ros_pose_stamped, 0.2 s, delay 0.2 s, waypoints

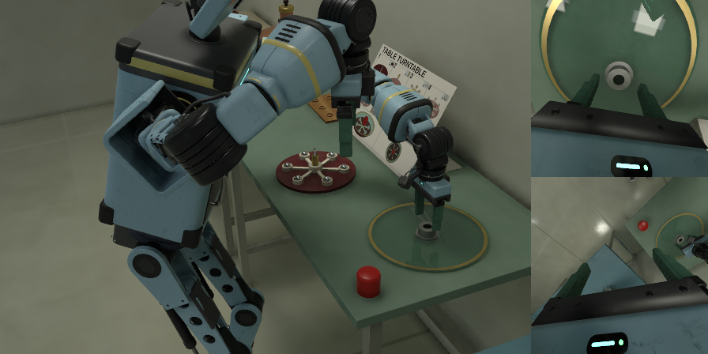R 397 -318 463, 0 0 -100, 0 100 0, 110. L 569 37 54, 0 -1 -100, -49 87 -1, 68. Base. Camera 462 -1338 976, -18 85 -50, 98 17 -7
right_pose: {position: {x: 0.3966, y: -0.3182, z: 0.4626}, orientation: {x: 0.000, y: 1.000, z: -0.001, w: 0.001}}
right_gripper: {position: 0.1100}
left_pose: {position: {x: 0.5692, y: 0.0371, z: 0.0536}, orientation: {x: 0.251, y: -0.968, z: 0.004, w: 0.002}}
left_gripper: {position: 0.0677}
base: {forward: 0.0000, left: 0.0000, turn_left: 0.000}

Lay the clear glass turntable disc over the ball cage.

right_pose: {position: {x: 0.3965, y: -0.3175, z: 0.4626}, orientation: {x: 0.000, y: 1.000, z: 0.001, w: 0.000}}
left_pose: {position: {x: 0.5702, y: 0.0365, z: 0.0294}, orientation: {x: 0.252, y: -0.968, z: 0.004, w: 0.002}}
base: {forward: 0.0003, left: 0.0001, turn_left: 0.000}
